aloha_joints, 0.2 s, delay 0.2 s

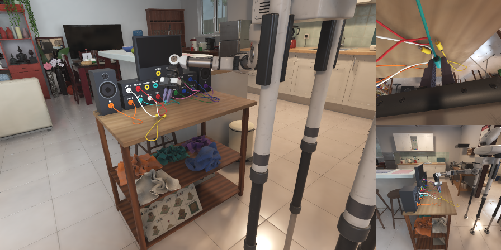R joints 40 77 -85 87 106 -84 -71, 754 142 890, -23 47 -85, -89 -45 -1, 12. Torso joints 658. Base. Camera -242 671 1209, 77 -51 -39, -57 -82 -5
[0.696, 1.346, -1.482, 1.523, 1.858, -1.459, -1.245, 0.11, 0.658, 0.000, 0.000, 0.000]

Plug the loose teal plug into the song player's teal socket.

[0.762, 1.360, -1.480, 1.561, 1.803, -1.326, -0.967, 0.00, 0.658, 0.000, 0.000, 0.000]
